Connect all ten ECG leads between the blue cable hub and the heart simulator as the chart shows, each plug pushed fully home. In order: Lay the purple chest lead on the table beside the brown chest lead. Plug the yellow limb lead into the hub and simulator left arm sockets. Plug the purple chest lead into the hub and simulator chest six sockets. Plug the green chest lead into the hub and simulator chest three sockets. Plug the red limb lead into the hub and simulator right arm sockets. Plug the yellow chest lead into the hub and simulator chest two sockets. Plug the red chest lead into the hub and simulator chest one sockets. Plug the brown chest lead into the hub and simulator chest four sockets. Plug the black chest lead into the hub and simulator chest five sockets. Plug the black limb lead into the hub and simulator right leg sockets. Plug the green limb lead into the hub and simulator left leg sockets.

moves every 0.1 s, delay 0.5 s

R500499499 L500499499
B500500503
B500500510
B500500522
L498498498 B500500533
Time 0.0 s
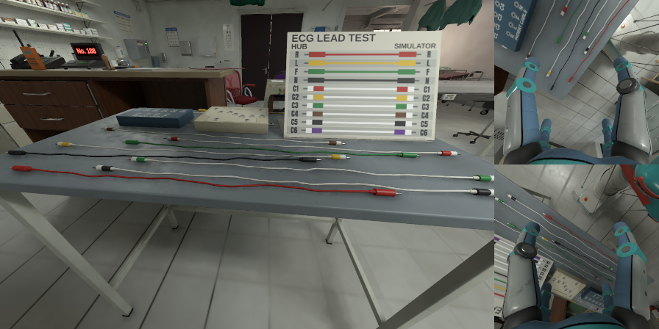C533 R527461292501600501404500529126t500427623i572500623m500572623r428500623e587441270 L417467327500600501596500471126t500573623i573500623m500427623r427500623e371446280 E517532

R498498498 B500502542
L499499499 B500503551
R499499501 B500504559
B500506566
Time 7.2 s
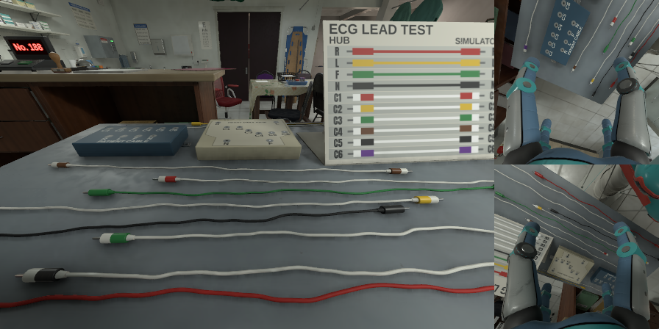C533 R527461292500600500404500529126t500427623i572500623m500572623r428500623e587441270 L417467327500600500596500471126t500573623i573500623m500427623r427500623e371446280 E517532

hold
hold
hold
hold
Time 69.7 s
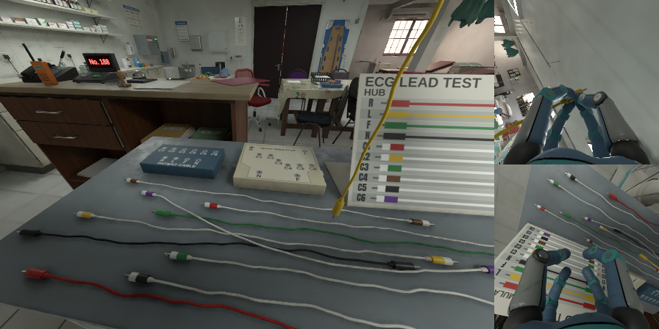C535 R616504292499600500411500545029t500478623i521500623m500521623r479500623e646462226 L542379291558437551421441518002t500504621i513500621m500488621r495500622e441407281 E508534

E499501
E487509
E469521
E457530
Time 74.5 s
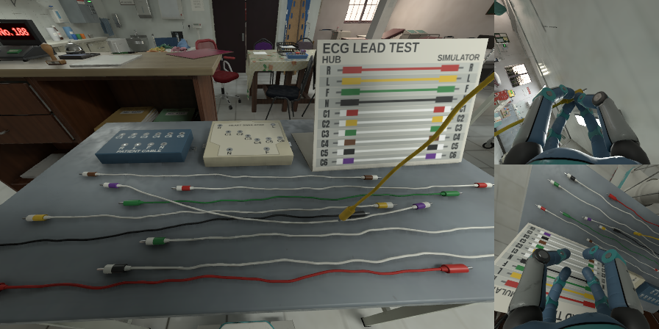C542 R603501312499600499404500528029t500478623i521500623m500521623r479500623e644460254 L554386272564438545424440526002t500504621i513500621m500488621r495500622e451406269 E498541

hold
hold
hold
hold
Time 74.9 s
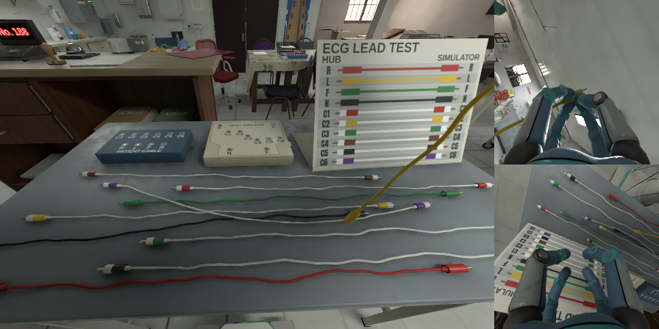C542 R603501312499600499404500528029t500478623i521500623m500521623r479500623e644460254 L554386272564438545424440526002t500504621i513500621m500488621r495500622e451406269 E498541

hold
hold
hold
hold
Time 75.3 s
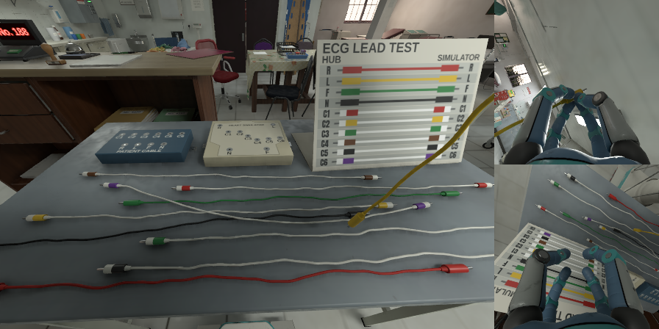C542 R603501312499600499404500528029t500478623i521500623m500521623r479500623e644460254 L554386272564438545424440526002t500504621i513500621m500488621r495500622e451406269 E498541

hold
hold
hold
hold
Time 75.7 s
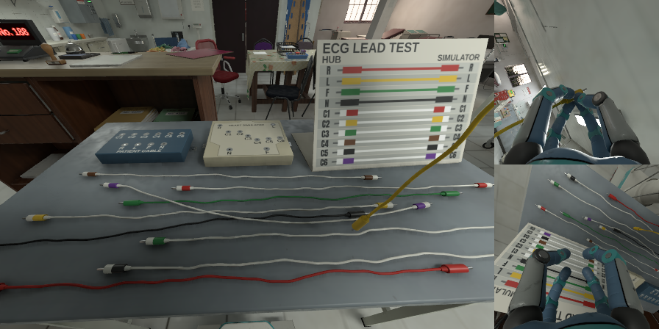C542 R603501312499600499404500528029t500478623i521500623m500521623r479500623e644460254 L554386272564438545424440526002t500504621i513500621m500488621r495500622e451406269 E498541

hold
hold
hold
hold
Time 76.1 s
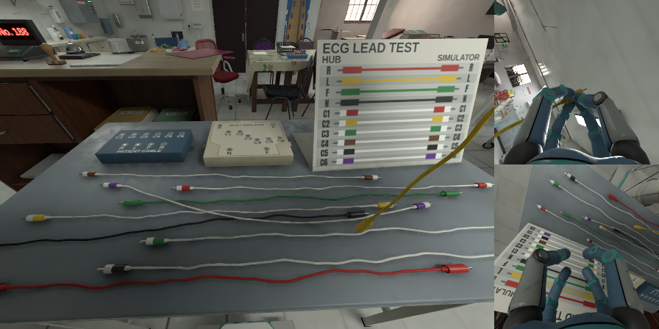C542 R603501312499600499404500528029t500478623i521500623m500521623r479500623e644460253 L554386272564438545424440526002t500504621i513500621m500488621r495500622e451406269 E498541

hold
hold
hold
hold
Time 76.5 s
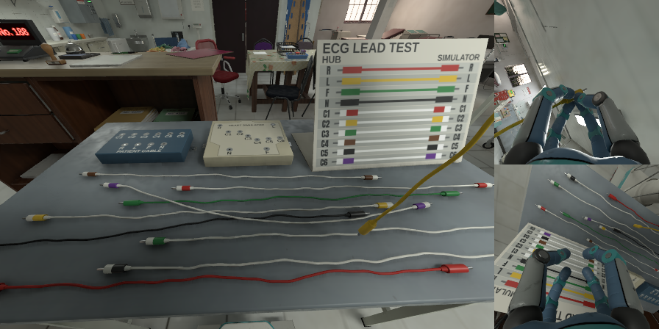C542 R603501312499600499404500528029t500478623i521500623m500521623r479500623e644460253 L554386272564438545424440526002t500504621i513500621m500488621r495500622e451406269 E498541

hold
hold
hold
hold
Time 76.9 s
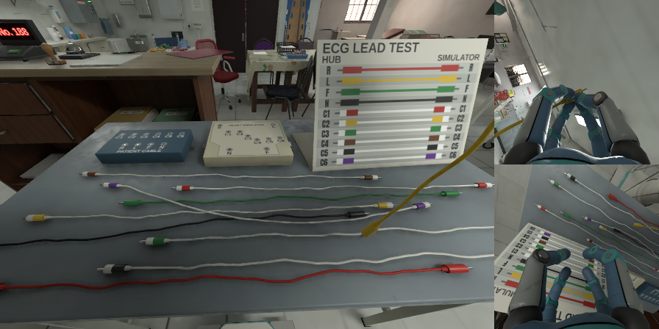C542 R603501312499600499404500528029t500478623i521500623m500521623r479500623e644460253 L554386272564438545424440526002t500504621i513500621m500488621r495500622e451406269 E498541

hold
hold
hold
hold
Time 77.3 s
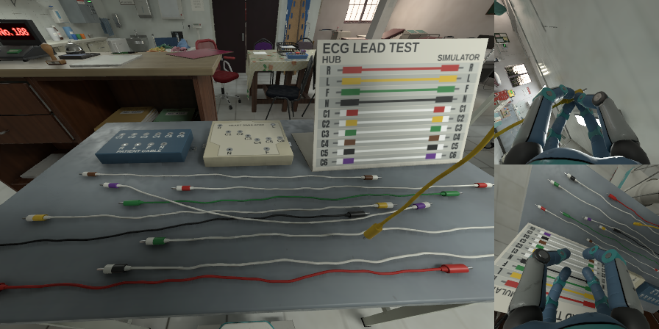C542 R603501312499600499404500528029t500478623i521500623m500521623r479500623e644460254 L554386272564438545424440526002t500504621i513500621m500488621r495500622e451406269 E498541

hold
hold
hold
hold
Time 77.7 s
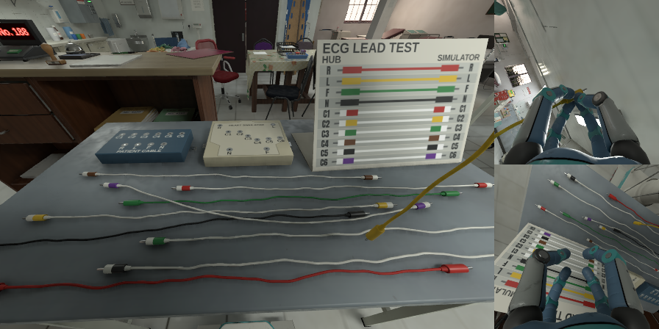C542 R603501312499600499404500528029t500478623i521500623m500521623r479500623e644460254 L554386272564438545424440526002t500504621i513500621m500488621r495500622e451406269 E498541

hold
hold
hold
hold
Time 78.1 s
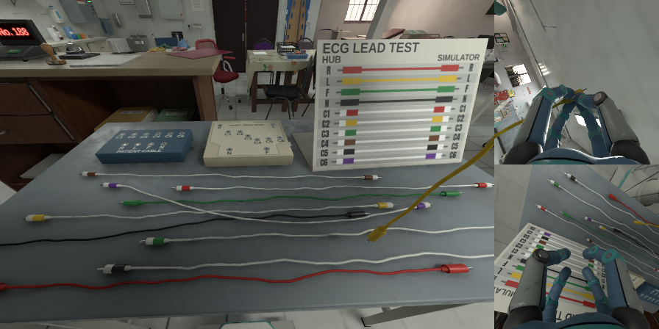C542 R603501312499600499404500528029t500478623i521500623m500521623r479500623e644460254 L554386272564438545424440526002t500504621i513500621m500488621r495500622e451406269 E498541

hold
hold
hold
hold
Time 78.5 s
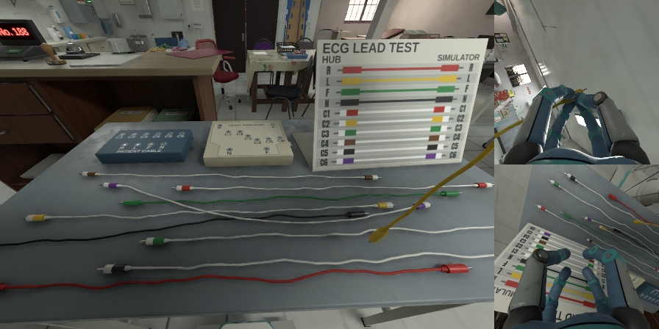C542 R603501312499600499404500528029t500478623i521500623m500521623r479500623e644460254 L554386272564438545424440526002t500504621i513500621m500488621r495500622e451406269 E498541

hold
L500504499501504503500
L499510500502508505500
L496513501503511506500
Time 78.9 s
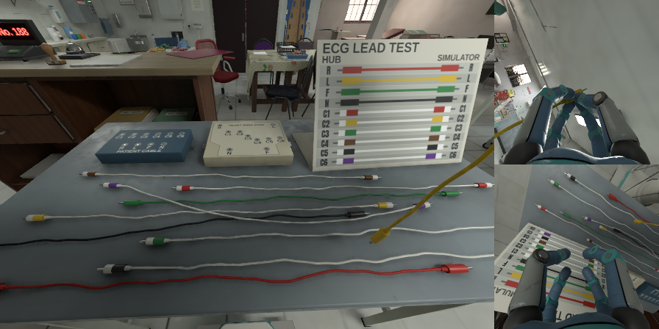C542 R603501312499600499404500528029t500478623i521500623m500521623r479500623e644460254 L554386272564438545424440526002t500504621i513500621m500488621r495500622e451406269 E498541

L493513502503513507500e475507512
L487511503504515509500
L480509504504516510500
L473507507502517510500t500482486i473500479m500527479r529500474
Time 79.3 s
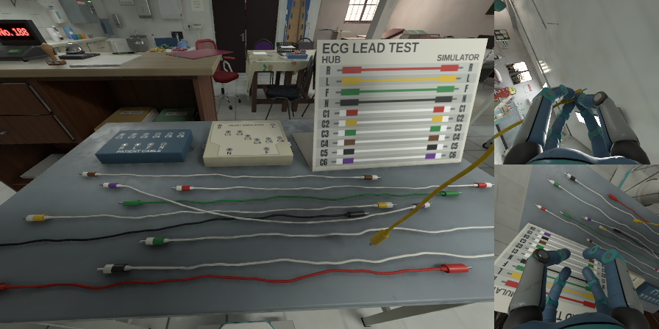C542 R603501312499600499404500528029t500478623i521500623m500521623r479500623e644460254 L554388271568439541427438528002t500504621i513500621m500488621r495500622e450406270 E498541

L469505508499517509500t500479483i469500475m500530475r532500469
L464506508493514507500t500477480i467500471m500533471r535500465
L459508508487511505500t500480484i469500476m500530476r532500470
L454511508481508505500t500484488i474500482m500525482r528500477e448517492
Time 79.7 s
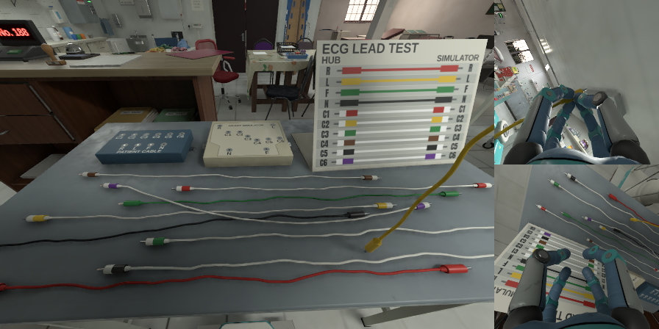C542 R603501312499600499404500528029t500478623i521500623m500521623r479500623e644460254 L550394272581446524442428538002t500504621i513500621m500488621r495500622e440410275 E498541

L450516509475505506500m500525481e445511481
L450520508471502508500t500482486i473500479m500527479r529500474
L450524508469501510500t500480484i469500475m500530475r532500469
L454527508469499512500t500478481i467500471m500533471r535500464
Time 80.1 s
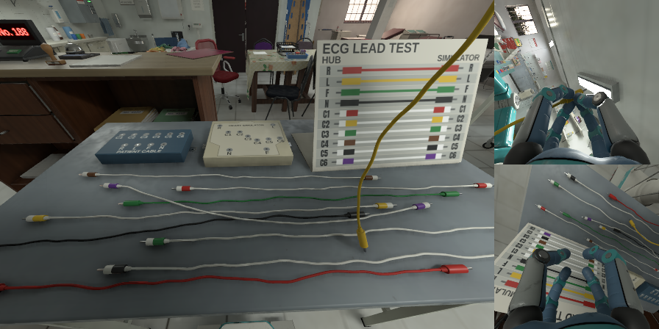C542 R603501312499600499404500528029t500478623i521500623m500521623r479500623e644460253 L537398276590457508460426554001t500503620i513500621m500488621r495500622e419420280 E498541

L457530508469497514500t500477480i465500469m500534469r536500462
L464529506471495513500
L470527505474494512500
L474526504477494512500
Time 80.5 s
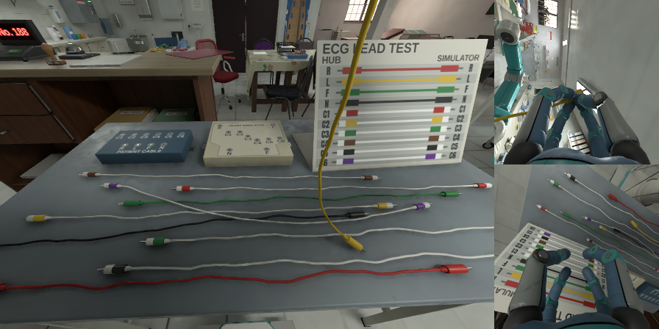C542 R603501312499600499404500528029t500478623i521500623m500521623r479500623e644460253 L516407281595472516471449581001t500503620i513500621m500488621r494500622e395426274 E498541

L477524504480494512500
L478524504481494512500e505476463
L478526505482492513500e508479469
L474533507480489516500e512478470
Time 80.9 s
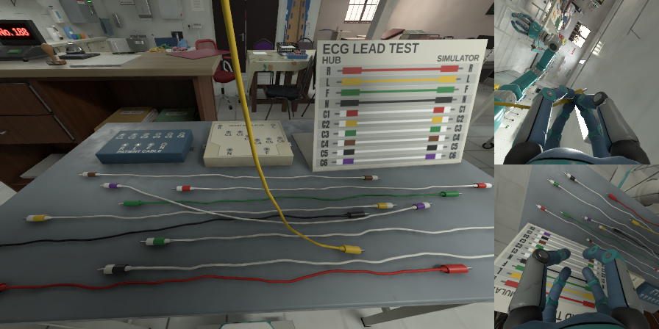C542 R603501312499600499404500528029t500478623i521500623m500521623r479500623e644460254 L498421285596500528472484595001t500503620i513500621m500488621r495500622e378423253 E498541

L469538507478486518500e514479475
L466542507478484519500e510486485
L466544508479483519500e509490497
L466545509479482518500e510491504
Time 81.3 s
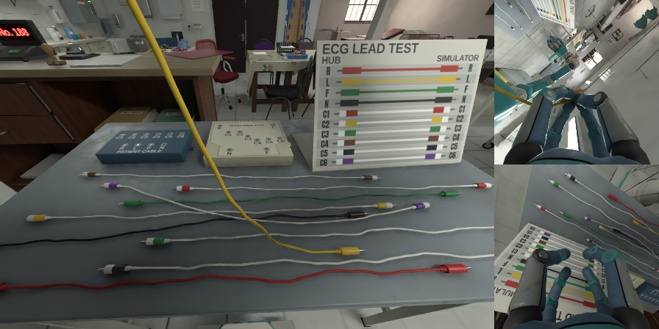C542 R603501312499600499404500528029t500478623i521500623m500521623r479500623e644460254 L488433287591525532465507593001t500503620i513500621m500488621r495500622e377413235 E498541

L468544508480481517500e511492509
L468544507482481517500e511494515
L467544507484480517500e510496520
L467544508486480516500e510498525
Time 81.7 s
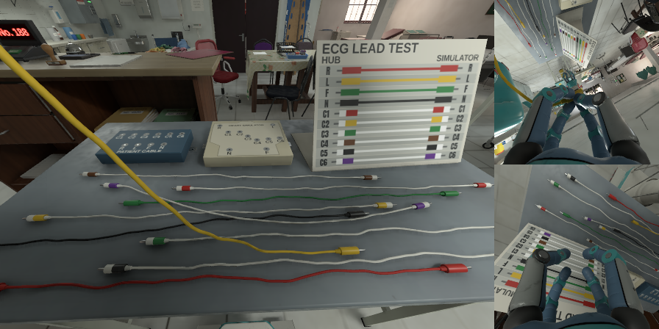C542 R603501312499600499404500528029t500478623i521500623m500521623r479500623e644460254 L474450290573558537443522579001t500503620i513500621m500488621r495500622e380406225 E498541

L467545508487479515500e509501528
L468544508490479515500e508505531
L468544507492479516500e506510534
L467544507494479515500e503516536
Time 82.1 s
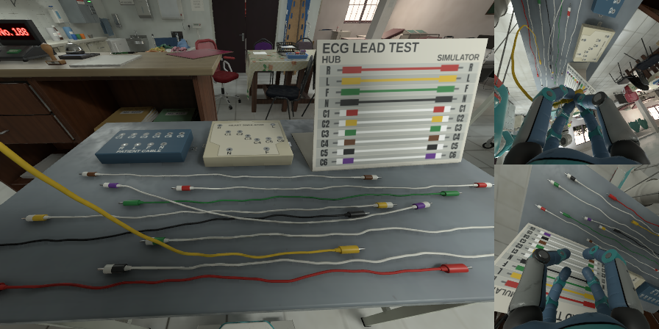C542 R603501312499600499404500528029t500478623i521500623m500521623r479500623e644460254 L459471294545583533419523554001t500503620i513500621m500488621r495500622e384403229 E498541

L469540507497481513500t500482486i471500478m500528478r531500472e500520533
L480526504499488509500t500484488i474500481m500525481r528500476e500516522
L491511501500494505500e500509511
L496504499500497503500e500504506
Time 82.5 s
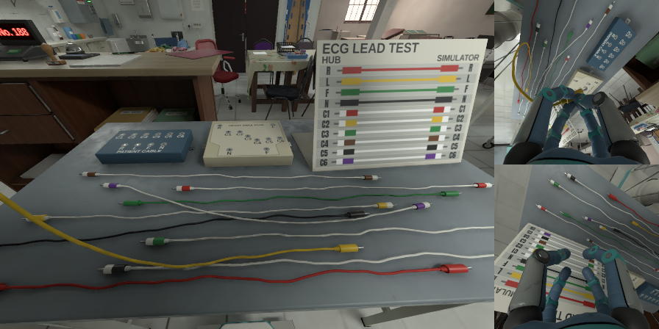C542 R603501312499600499404500528029t500478623i521500623m500521623r479500623e644460253 L444491298515595527403509523001t500503620i513500621m500488621r495500622e388404241 E498541

L496504499500497502500e499504505
L495505501500497502500e499505505
L495505501500497502500e499505505
L496504500500497502500e499504505
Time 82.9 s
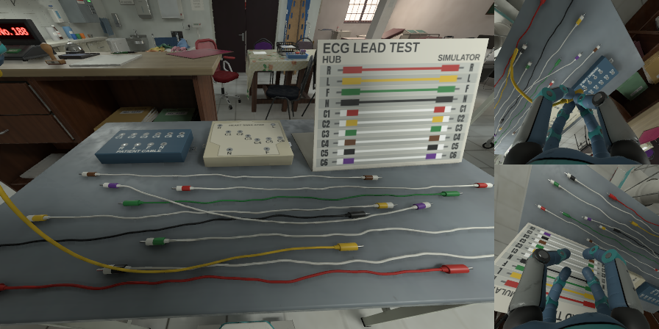C542 R603501312500600499404500528029t500478623i521500623m500521623r479500623e644460253 L433506300493597523400493500001t500503620i513500621m500488621r494500622e389411253 E498541

L496504500500497502500e499504505
L496504500e499505504
L495505500500498502500e499505504
L495504500500497502500e499506505
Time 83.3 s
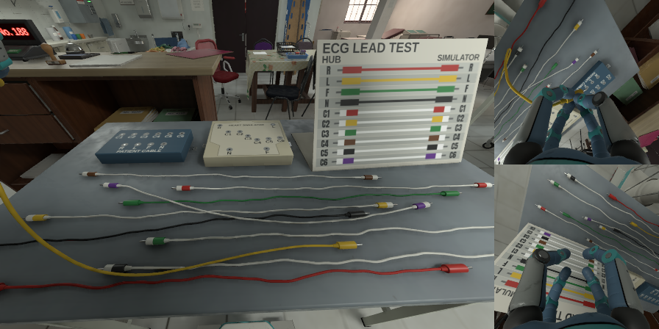C542 R603501312500600499404500528029t500478623i521500623m500521623r479500623e644460253 L431508301489597523401490496001t500503620i513500621m500488621r494500622e389413256 E498541

L498506500499498502500e493514508
L503508499e479536511
L499507500499498501500e467555507
L490503501500496502500e466561501
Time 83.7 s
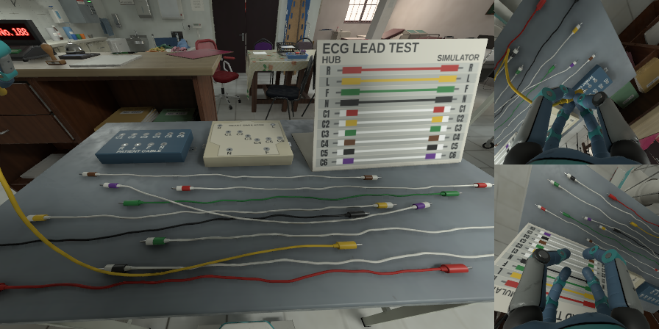C542 R603501312499600499404500528029t500478623i521500623m500521623r479500623e644460253 L429511301486596522401487492001t500503620i513500621m500488621r494500622e388415258 E498541

L489503501501496503500e472560500
L491504501501496503500e480558501
R501499499 L492506501501495503500e487551501
L493507501501496503500e493542501
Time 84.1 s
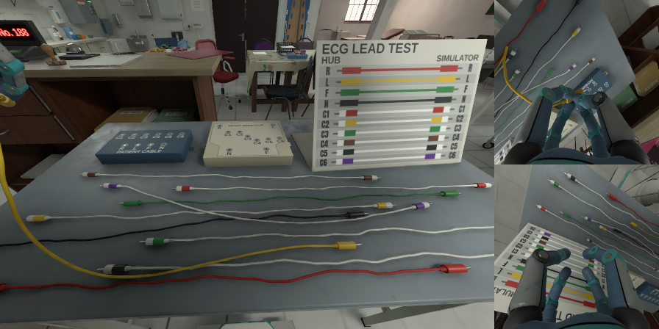C542 R603502312499600499404500528029t500478623i521500623m500521623r479500623e644460253 L429515301483596521402484490001t500503620i513500621m500488621r494500622e384423262 E498541

L494506500501496502500e495533499
L494506500500496502500e498527500
Re500499500 L494506500500497503500e499524500
L494507501501497503500e500522500
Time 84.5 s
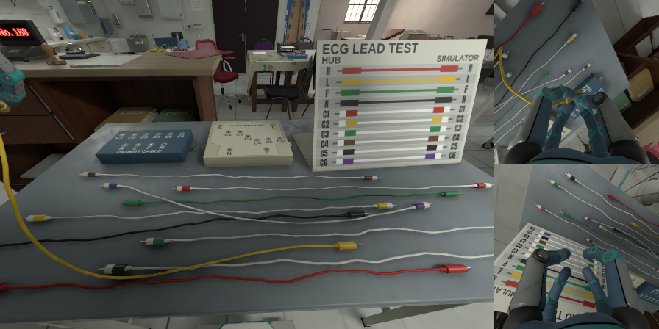C542 R603501312499600499404500528029t500478623i521500623m500521623r479500623e644460254 L424517302477595520403480484001t500503620i513500621m500488621r494500622e372449263 E498541

L494507501501497503500e501521500
L495506500500497503500e502518501
L495507500500496502500e502517500
L485518502501492506500e502533496
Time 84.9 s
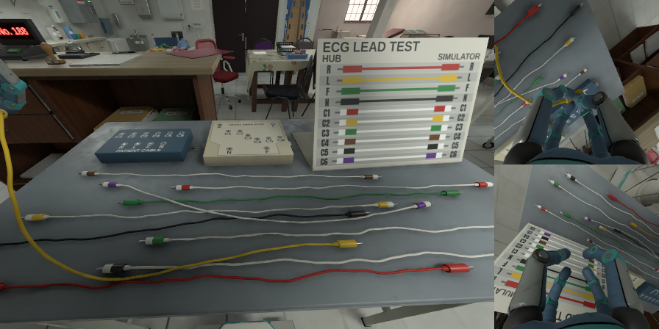C542 R603501312499600499404500528029t500478623i521500623m500521623r479500623e644460254 L421520303473594519405477478001t500503620i513500621m500488621r494500622e370463262 E498541

L473533505503486511500e505551492
L467542505505484514500t500482486i472500478m500528478r530500473e507553488
L468541505506486514500t500479483i469500474m500531474r533500468e507545486
L473533505506489512500t500477481i466500470m500533470r536500463e507534488
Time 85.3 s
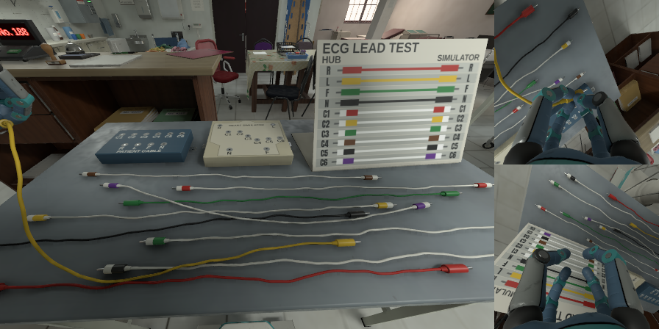C542 R603501312499600499404500528029t500478623i521500623m500521623r479500623e644460253 L419523303468593518407473474001t500503620i513500621m500488621r494500622e370472262 E498541

L479526504505491510500t500477480i466500469m500533469r536500462e506525491
L487515502504495506500e504514495
L495506500502498503500t500480484i469500475m500530475r533500469
Lt500484488i474500481m500525481r528500476
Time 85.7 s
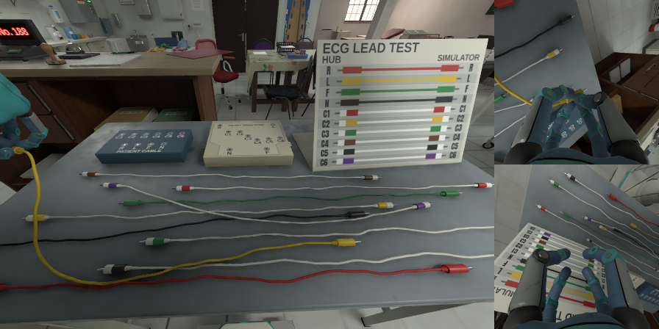C542 R603501312499600499404500528029t500478623i521500623m500521623r479500623e644460253 L407538306451586515419462455001t500503620i513500621m500488621r494500622e372491259 E498541

hold
hold
R492503495501501498500 L501496500501501496500
R480510490502503495500 L502494501503501491500
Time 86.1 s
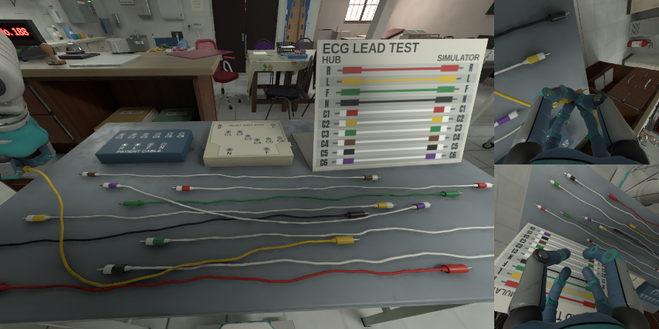C542 R603501312500600499404500528029t500478623i521500623m500521623r479500623e644460253 L400548308440579514429457444001t500503620i513500621m500488621r495500622e374502255 E498541

R470515485502505492500 L503494501504501486500
R465518483503506491500 L503494502504502483500
R461521482503507490500 L504492502505503481500
R458523480503507489500e477508536 L505491502506503479500
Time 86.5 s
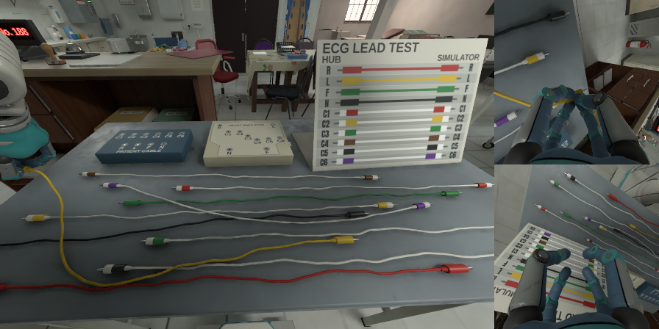C542 R603501312500600500404500528029t500478623i521500623m500521623r479500623e644460253 L400548308440579515429457444001t500503620i513500621m500488621r494500622e374502255 E498541

R454525478504507488500e469499542 L505491502507502478500
R452526477504508487500e457494549 L504491502507502477500
R452528477504509487500 L505491503507503476500
R453531477504509487500 L506491503507503476500
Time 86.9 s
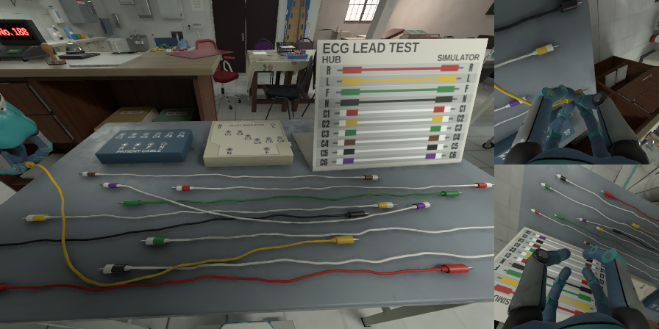C542 R590509306512599503407510536029t500478623i521500623m500521623r479500623e642464259 L401546309459589520421476444001t500503620i513500621m500488621r494500622e370500250 E498541

R456534478503508488500e426488544 L505492503507503476500i473500480m500526480r529500475
R458536480504508488500e417471538 L505492502507503476500i474500481m500525481r528500476
R462537482504508488500e417488526 L504492502507503477500
R467540482503507489500 L504493502506503478500
